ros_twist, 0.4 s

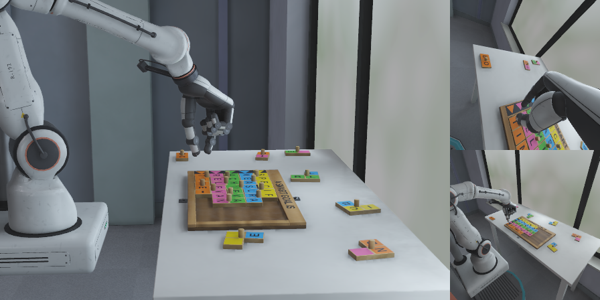R 426 198 85, -2 -5 -100, 73 68 -5, 7, tips 22 45 177, 22 87 178, 9 62 105, -14 57 94, -30 55 84. Base. Camera 384 -1474 448, 6 97 -22, 100 -6 0

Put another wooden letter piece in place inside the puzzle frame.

twist: {linear: {x: -0.061, y: 0.278, z: 0.001}, angular: {x: 0.04, y: -0.03, z: 0.34}}
gripper: {position: 0.008}
thumb: {thumb_x: 0.000, thumb_y: 0.000, thumb_z: 0.000}
index: {index_x: 0.000, index_y: 0.000, index_z: 0.000}
middle: {middle_x: 0.000, middle_y: 0.000, middle_z: 0.000}
ring: {ring_x: 0.000, ring_y: 0.000, ring_z: 0.000}
little: {little_x: 0.000, little_y: 0.000, little_z: 0.000}
cmd_vel: {linear: {x: 0.000, y: 0.000}, angular: {z: 0.000}}
